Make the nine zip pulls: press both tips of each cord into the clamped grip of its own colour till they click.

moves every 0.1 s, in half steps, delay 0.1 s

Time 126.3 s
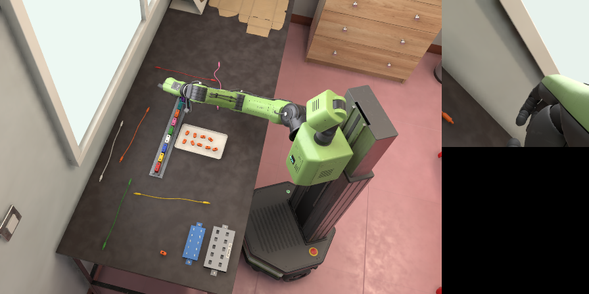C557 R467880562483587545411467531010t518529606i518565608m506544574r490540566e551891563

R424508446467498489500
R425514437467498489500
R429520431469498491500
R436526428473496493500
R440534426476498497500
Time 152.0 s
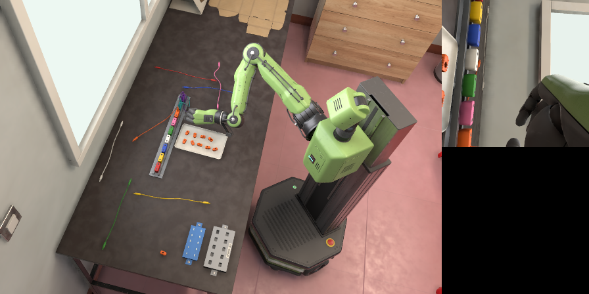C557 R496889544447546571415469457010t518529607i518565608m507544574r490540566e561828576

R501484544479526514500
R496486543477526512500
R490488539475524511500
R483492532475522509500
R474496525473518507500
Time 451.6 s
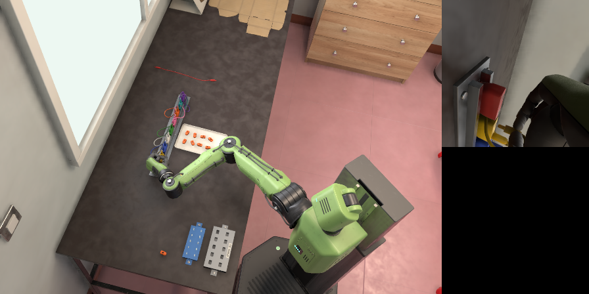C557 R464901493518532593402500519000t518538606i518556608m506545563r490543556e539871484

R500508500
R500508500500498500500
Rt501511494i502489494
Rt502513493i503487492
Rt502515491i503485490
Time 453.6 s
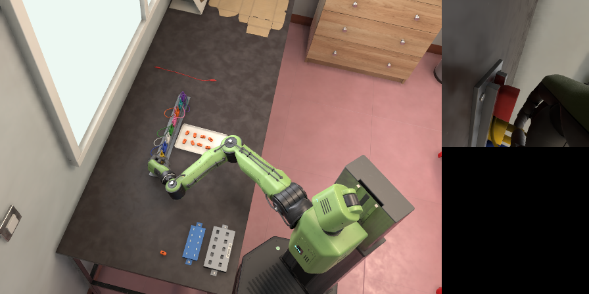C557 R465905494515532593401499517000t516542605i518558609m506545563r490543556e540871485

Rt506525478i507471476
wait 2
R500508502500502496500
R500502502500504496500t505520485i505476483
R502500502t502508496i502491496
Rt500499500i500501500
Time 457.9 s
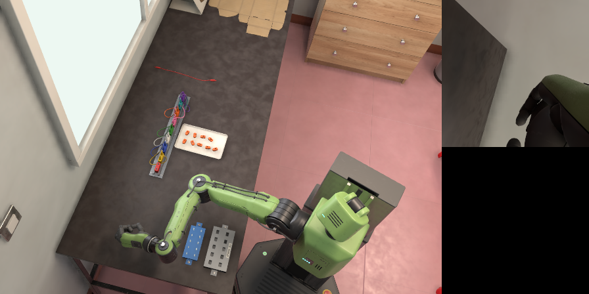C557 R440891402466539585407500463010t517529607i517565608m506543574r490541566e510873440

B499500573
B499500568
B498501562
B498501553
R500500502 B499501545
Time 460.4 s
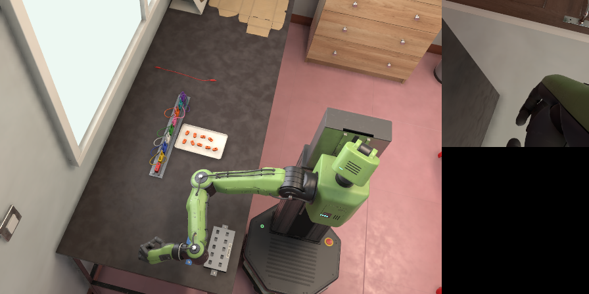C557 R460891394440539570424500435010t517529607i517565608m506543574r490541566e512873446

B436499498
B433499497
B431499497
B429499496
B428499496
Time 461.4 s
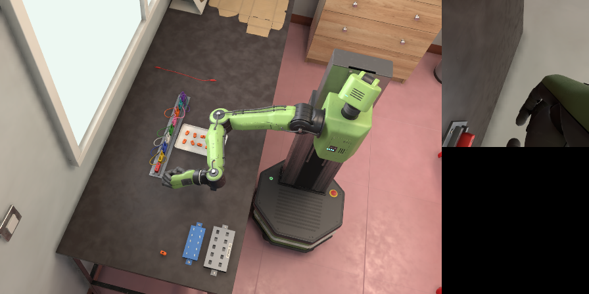C557 R476891471441539571423500436010t517529607i517565608m506543574r490541566e529873521

B425500498
B425500497
B425500497
B426500497
B427500498
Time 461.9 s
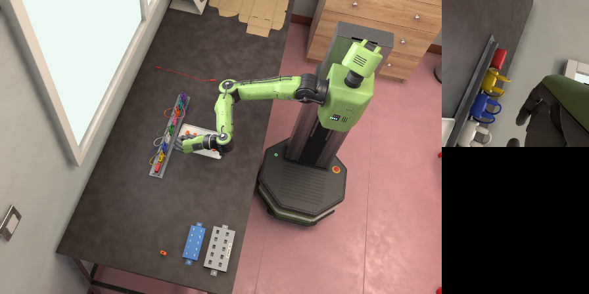C557 R485891512441539571423499436010t517529607i517565608m506543574r490541566e538873562

B429500498
B430500498
B432500497
B435500497
B437500498
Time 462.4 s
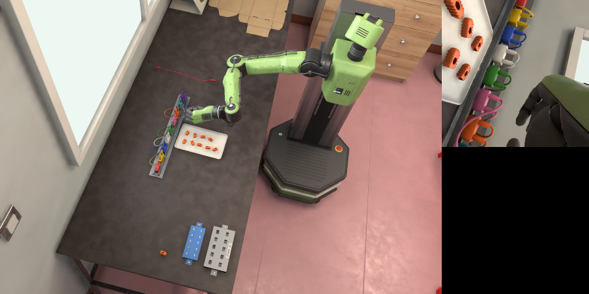C557 R494891551442539571422499437010t517529607i517565608m506543574r490541566e548873601

B439500498
B442500498
B445500498
B448500499
B452500499
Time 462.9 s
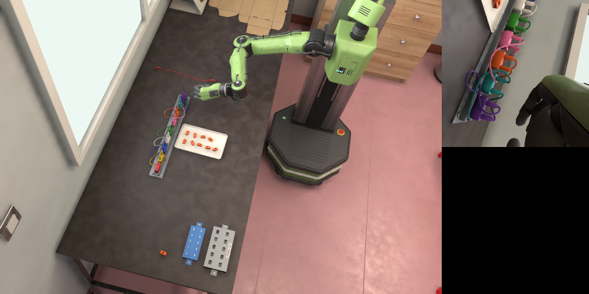C557 R502891583442539572422499438010t517529607i517565608m506543574r490541566e556873633

B455500499
B458500498
B462500498
B467500499
B471500499
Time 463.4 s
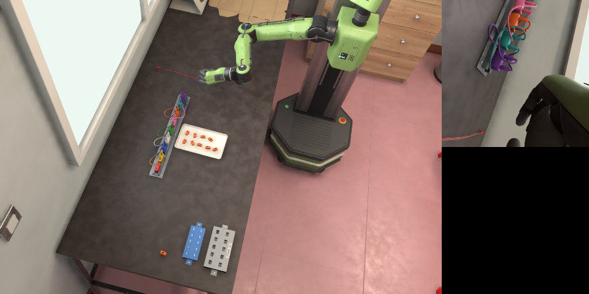C557 R507891606443539572422499438010t517529607i517565608m506543574r490541566e562873657

B475500499
B479500500
B484500500
B488500500
B492500500
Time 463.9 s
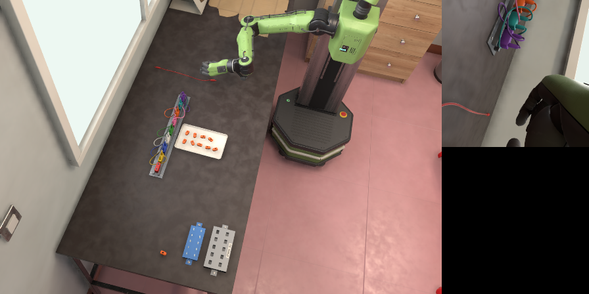C557 R510891618443539572421499438010t517529607i517565608m506543574r490541566e565873670

hold
hold
hold
hold
hold
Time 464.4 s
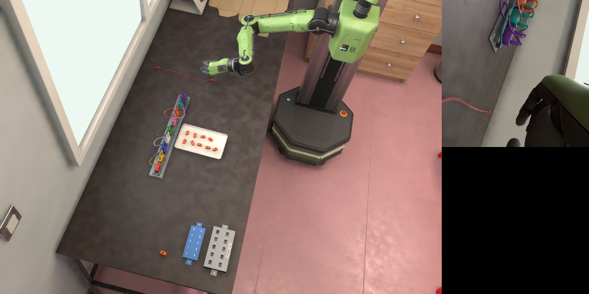C557 R511891619443539572421500438010t517529607i517565608m506543574r490541566e566873672

R492506485494494501500
R485512469488486499500
R480516458484482500500
R477518448480478500500
R476522442478476498500
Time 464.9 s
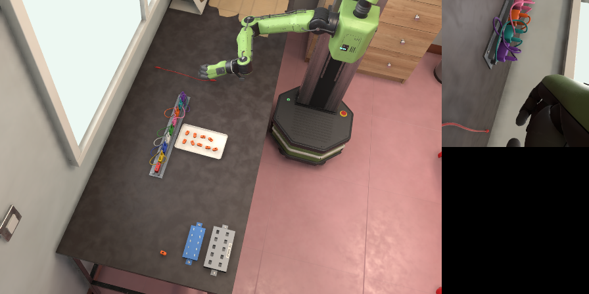C557 R507894612436545562428493431010t517529607i517565608m506543574r490541566e566875671

R474524438476474498500
R474524438476472498500
R474522442474472501500
R474520444474472501500
R477518450476470498500
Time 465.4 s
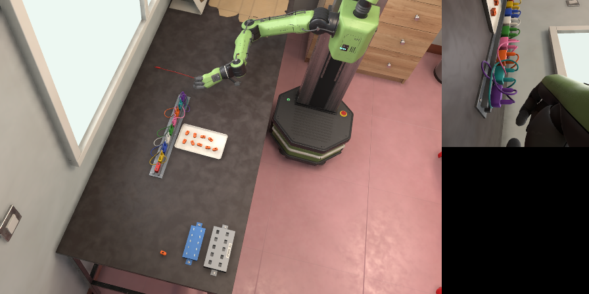C557 R499900595425557533446477419010t517529607i517565608m506544574r490541566e568879670

R479518456476470498500
R480514464476472497500
R483510474476472497500
R486504481477470494500
R491500491481468490500
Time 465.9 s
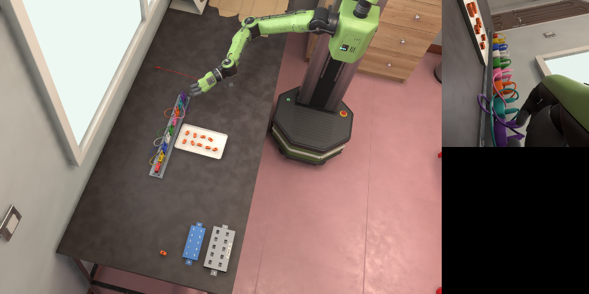C557 R494904584422563500468459414010t517529607i517565608m506544574r490541566e567877672

R494498497484470486500
R496498502490472479500
R499500506493472475500
R501502508497474472500
R503502512501478470500
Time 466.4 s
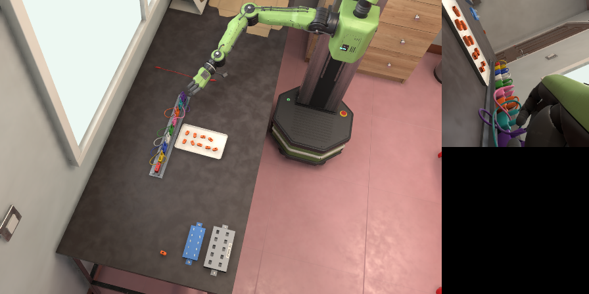C557 R493905583438574473483454413010t517529607i517565608m506544574r490541566e563859676

R506504516505480469500
R510504517507482469500
R512504521509482467500
R515504525509484467500
R519504528511486467500
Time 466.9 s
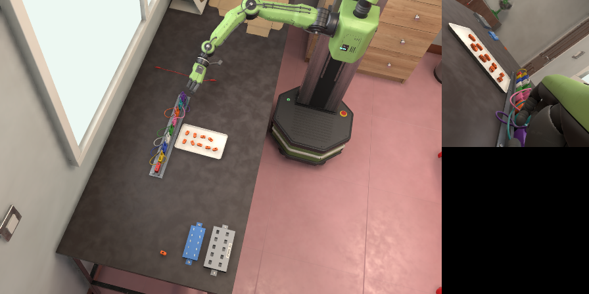C557 R496907588467589469487463408010t517529607i517565608m506544574r490541566e562845671

R523504532513486467500
R526504536513486469500
R528504539513486469500
R532504541513488469500
R535506543515490468500
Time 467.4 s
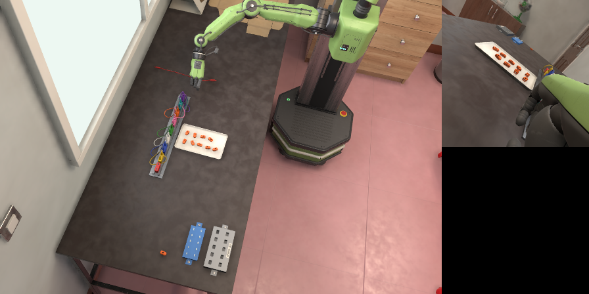C557 R504908597499597477490477403010t517529607i517565608m506544574r490541566e561841666

R537506544517490468500
R541504546517490468500
R541504546517490468500
R539504546515490470500
R534506541514492476500
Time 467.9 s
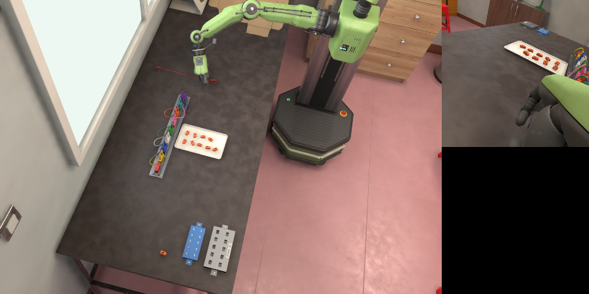C557 R515910610529595492494493400010t517529607i517565608m506544574r490541566e561841664

R527510531510494483500
R518520516
R509528505502498502500
R502520500
hold
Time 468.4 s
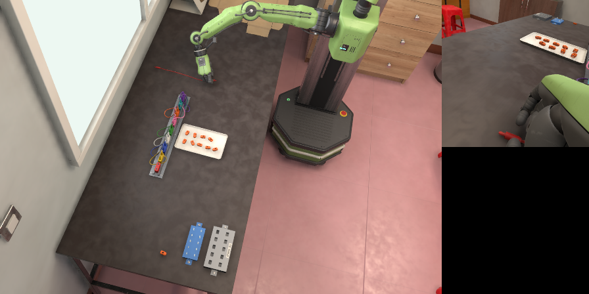C557 R520914616538593499498500400010t517529607i517565608m506544574r490541566e561843664

hold
hold
R498506500500500502500
R498512498500500504500
R500512498500500504500
R500510500500500504500t500503500i500497500
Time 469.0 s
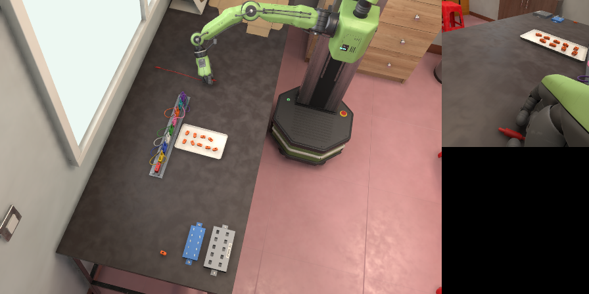C557 R520916616536593499498500400010t517529607i517565608m506544574r490541566e561843664

R500510500t501504499i501496499m500500499
R500510500500500502500t500502500i500497500m500500501
Rt501504498i501496498m500500499r500500499
Rt500508496i501492496m500500497r500500497
Rt501511495i502489495
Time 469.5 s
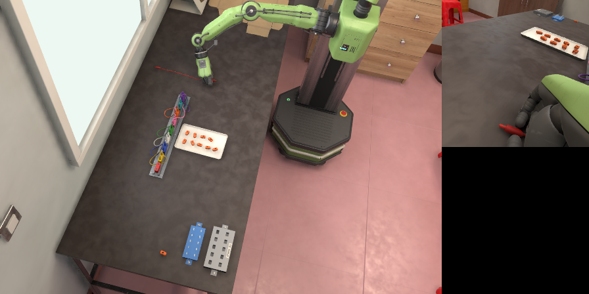C557 R520918616534594499498500400003t518534605i518561607m506543574r490541565e561843664

Rt501510496i502491496m500500497r500500497
Rt501509496i502491496m500500497r500500497
Rt501510496i502490496m500500497
Rt501510495i502489494m500500497r500500497
Rt501511495i501488494m500500497r500501497
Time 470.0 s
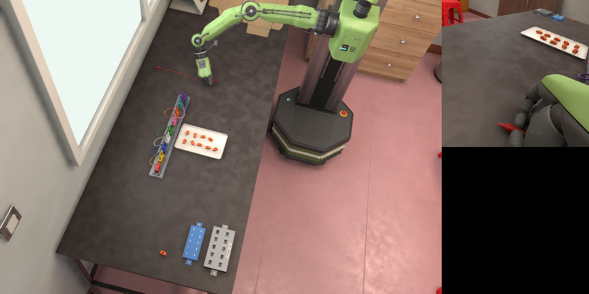C557 R520918616534594499498500400000t519539604i521557606m506543568r490541561e561843664

Ri499488493m500500497
Rt502512494i496489494m500500497r500501497
hold
Rm500501498r500501498
R500502500
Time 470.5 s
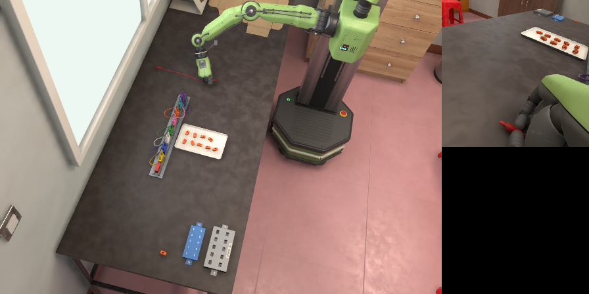C557 R520918616534594499498500400000t518539605i519557607m506544564r490542556e561843664

R500492500500500496500
R500478500499500494500
R498460496495498494500t502508496i502491495m500501499r500501500
R491446493490498497500t502503498i501495497
R485434488480496504500
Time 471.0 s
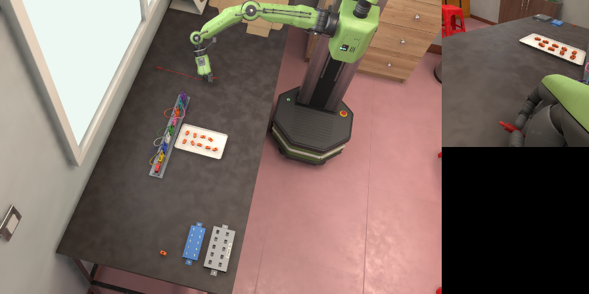C557 R519912615537593497499498400000t518539605i519557607m506545563r490543556e561843664

R478424486473494509500
R476414484469492513500t501505498i501494497
R476410482467494515500t500506498
R476408480467496515500
R478410480468498517500t501508496i502493496
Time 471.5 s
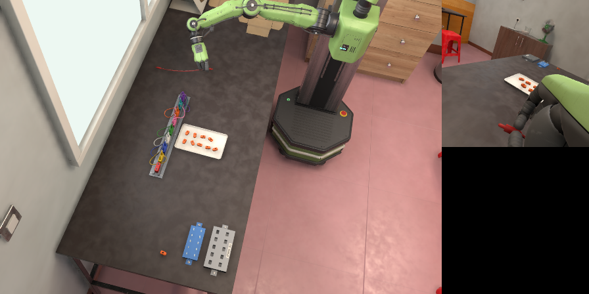C557 R513890610528593474506472404000t518538605i519556607m506545562r490543556e561840666

R476414478470498519500t501509495i502491495
R478416478470502521500t502511495i502490494e503490510
R477418474470504521500t501512494i501488493
R479422472470506523500t502511494
R481432468472506523500t502511493i500488492
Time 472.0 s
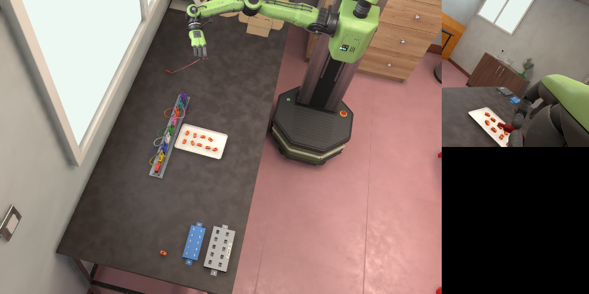C557 R506867603510585449513448416000t518539606i521556608m506545562r490543556e562837668

R480434464472508523500t502510494i500489493
R482438460472510523500t501506496i500493495
R485442455472510523500t501507496
R491450449472512523500t501509495i502491494
R494458442474512525500t501511494i502490494
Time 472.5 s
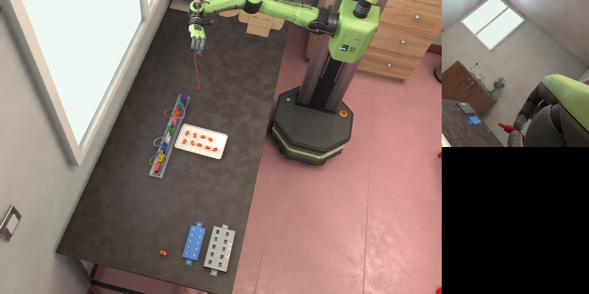C557 R500849591488570429520432430000t519538606i519556607m506545562r490543556e563835671

R500464438474514525500t501512493i502489493
R507470433474516523500t502513492i503488492
R515476430476518523500
R519482430478520522500t502514492i500486491
R525488431478522522500i503487492
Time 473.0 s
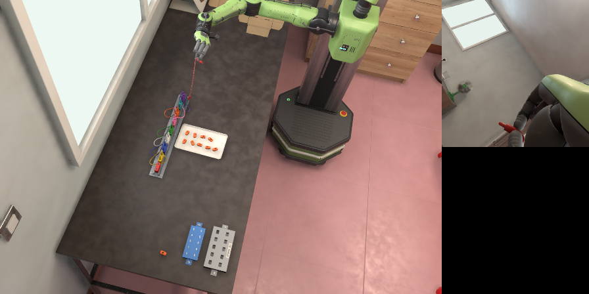C557 R501840573463547420527423442000t519538606i519556607m506545562r490543556e562842674

R529492435480524520500
R534494438482526520500
R538496442484528520500
R542498443486528518500t502513493i503488493
R542498443488528515500t500509496i502492496
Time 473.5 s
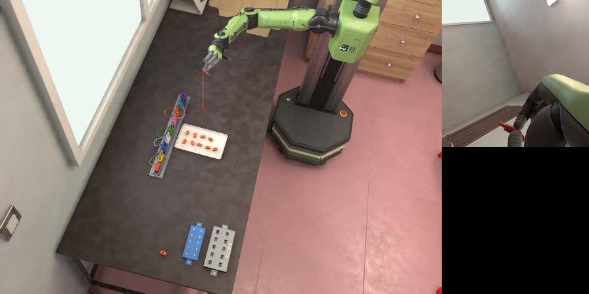C557 R509837557438525426529419449000t519538606i519556607m506545562r490543556e562859669

R541500446493528513500t499506497i501494497
R539498446497526510500
R538496444503524508500i501493496
R536494440507524507500
R536492436513520507500
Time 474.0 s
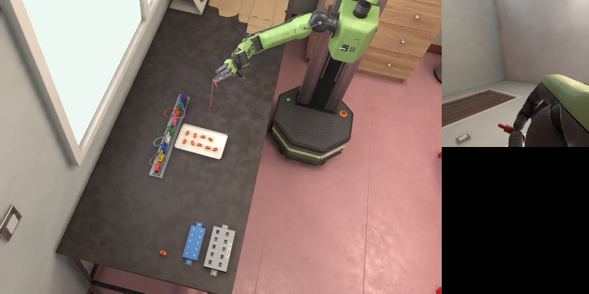C557 R519836542420516443524420445000t518538606i519556608m506545562r490543556e569882648

R535492434517518504500
R535490430522516502500
R535488426528512501500
R534488424532508501500t501507496
R532486424536504500500
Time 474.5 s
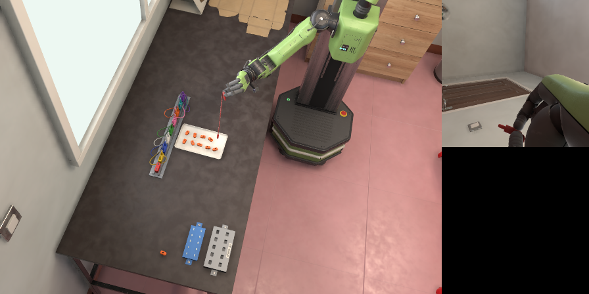C557 R528834524412523459517433427000t518538606i519556608m506545562r490543556e583887616

R529488433534500498500
R526488443532498499500t501509495i502491495
R522492456528496499500t501508496
R519492466522496498500t501507496i502492496
R512496479i501493496
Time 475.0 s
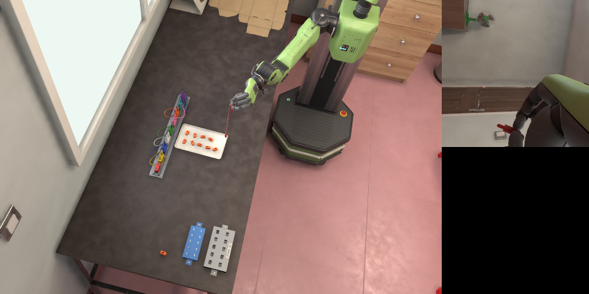C557 R534832508413535466517458411000t518538606i519556608m506545562r490543556e594873596

R505498491504498500500
Rt500507497
hold
hold
R502500500
